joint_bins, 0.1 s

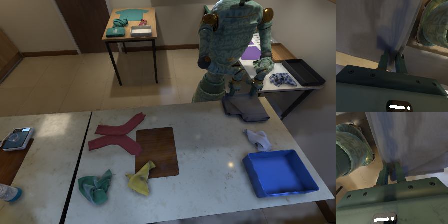R joints 69 26 -99 100 81 -89 27, 409 -89 68, 10 -1 -99, 98 -15 10, 19. L joints 34 13 -48 92 67 -119 -12, 445 85 65, 10 -2 -99, -98 17 -11, 20. Torso joints 370. Base. Camera 1134 -833 981, -59 15 -79, 26 97 -1

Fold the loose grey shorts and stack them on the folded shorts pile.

128 128 128 129 128 128 130 68 127 128 128 129 128 128 129 92 128 128 128 128
